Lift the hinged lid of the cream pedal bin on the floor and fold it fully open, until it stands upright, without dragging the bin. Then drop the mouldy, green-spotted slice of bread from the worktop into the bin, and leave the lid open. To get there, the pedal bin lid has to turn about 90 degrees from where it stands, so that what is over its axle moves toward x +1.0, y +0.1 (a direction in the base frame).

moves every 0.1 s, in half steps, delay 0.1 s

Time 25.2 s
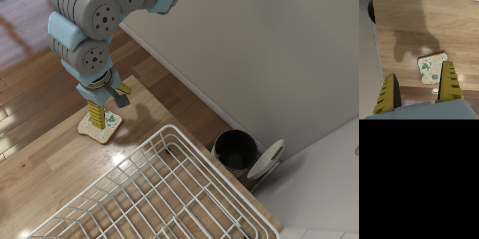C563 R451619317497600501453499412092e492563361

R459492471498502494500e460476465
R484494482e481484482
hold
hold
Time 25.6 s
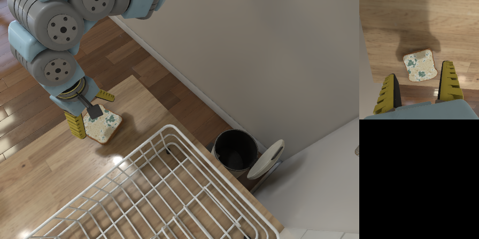C563 R444618312500600500452500412092e482559352

hold
R491518505
R482534509
R481542512
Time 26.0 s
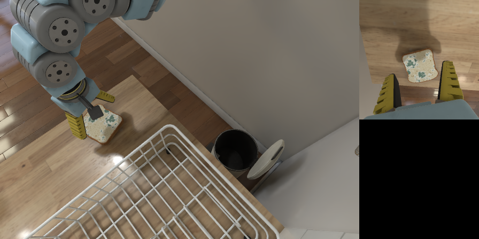C563 R442620312500600501452500412092e482560353

R486542508
R491538505
R494532502
R497528500
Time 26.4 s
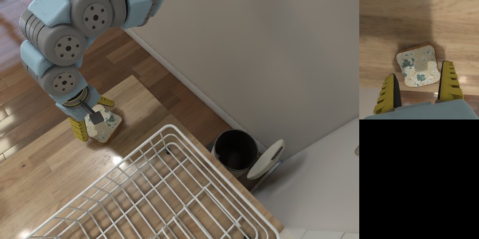C563 R440629314500600501452500412092e479566355

R497524502
R498518501
R501516502
hold
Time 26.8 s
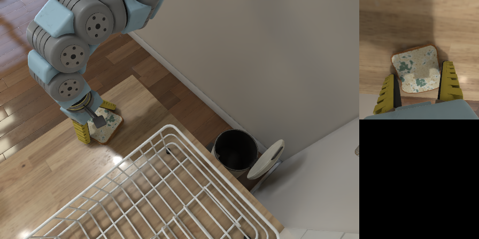C563 R439634314500600500452500412092e478569356

hold
R500500500500500500460
R500500500500500500460
R500500500500500500460
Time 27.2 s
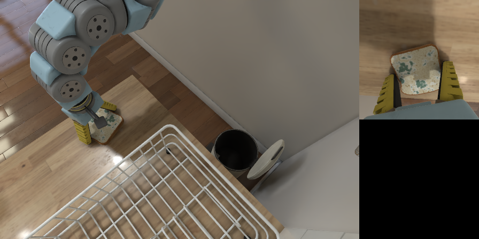C563 R439635314500600500452500412088e478569356

R500500500500500500490
R500500500500500500490
R500502503500500500490
R500500500500500500490
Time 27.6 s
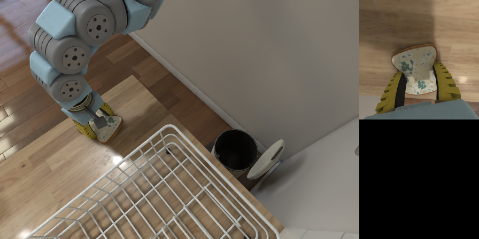C563 R439635314500600500452500412060e478569356

R500502500500500500490
R500502500500500500490
R500502500500500500490
R501502502500500500490
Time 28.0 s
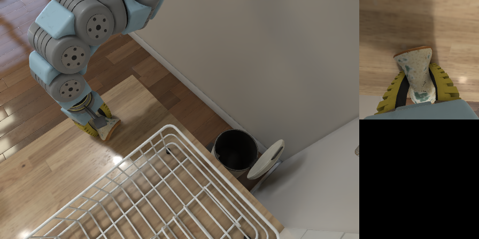C563 R439635314500600500452500412039e478569356

R501502502500500500490
R500502500500500500490
R498502497500500500490
R499502498500500500490
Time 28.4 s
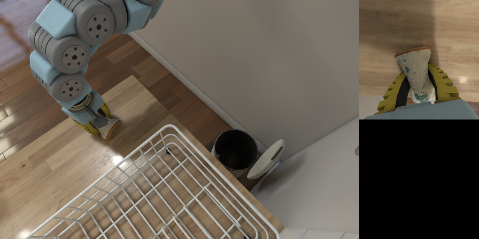C563 R439635314500600500452500412035e478569356

R499502498498500501490
R499502498498500501490
R499502498500500500490
R498502497500500500490
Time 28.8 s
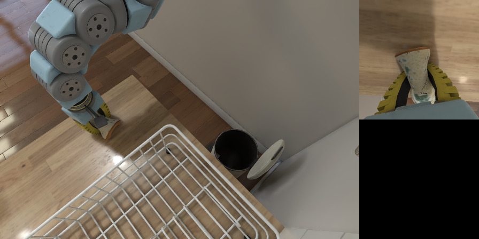C563 R439635315500600500452500412030e478569356

R499500498498500501490
R500500500498500501490
R501500502500500500491
R500500500500500500492
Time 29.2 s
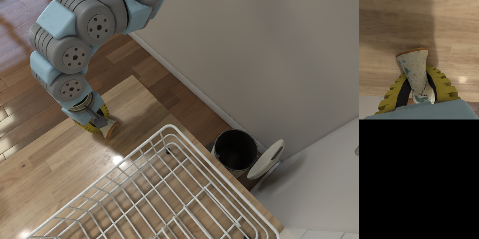C563 R439635314500600500452500412013e478569356

hold
R500500500500500500497
hold
hold
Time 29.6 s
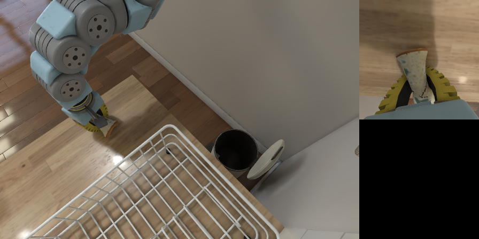C563 R439635314500600500452500412000e478569356

hold
R504474499e508480494
R514448499e518466491
R532438495e529462492
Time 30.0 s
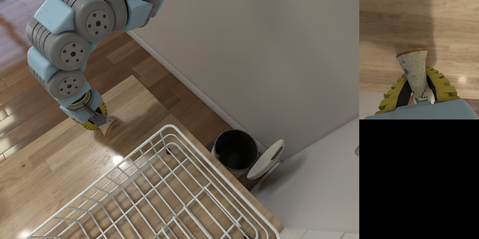C563 R440631314500600500452499412000e478568356

R548440496502500499500
R549450495
R542466495
R526484498
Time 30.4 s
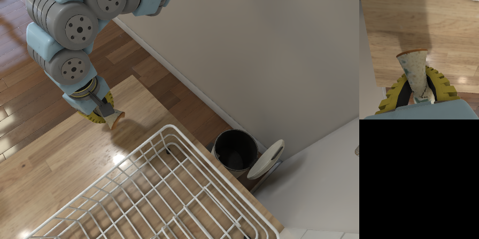C563 R448620314500600500452500412000e486560356

hold
hold
hold
R523496507501498502500
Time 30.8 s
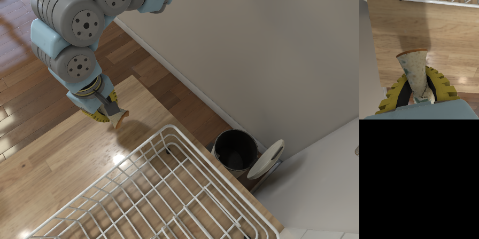C563 R451618313500600500452500412000e489558356

R549494515e538510526
R577494521500498503500
R588494525501498504500
R602498527502496503500
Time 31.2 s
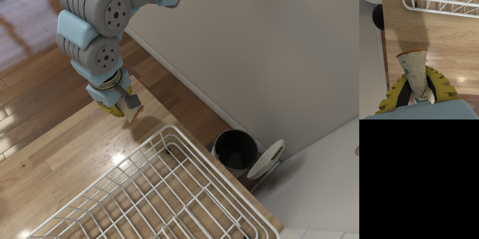C563 R464617317498600500453499412000e496559361

R599504527502496503500e561502556
R599508527501496504500e553512552
R600514524501496504500
R599520519501496502500e541510546
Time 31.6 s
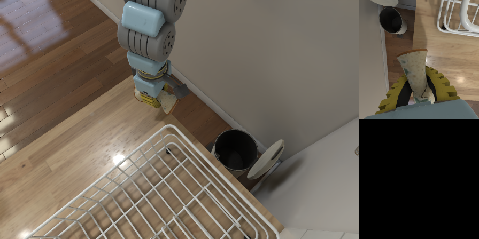C563 R484618323495600501456499410000e510560373

R596526519500496500500e532518541
R592532517497496500500
R595538515497496500500e525518536
R594544513498494497500e517528528
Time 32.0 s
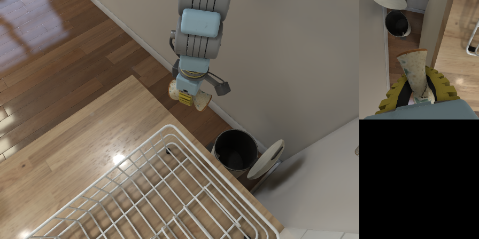C563 R505624327493600501458498409000e518563383

R587550511498494497500
R581558510496496495500
R582560507495496494500
R579566510495494494500e502538509
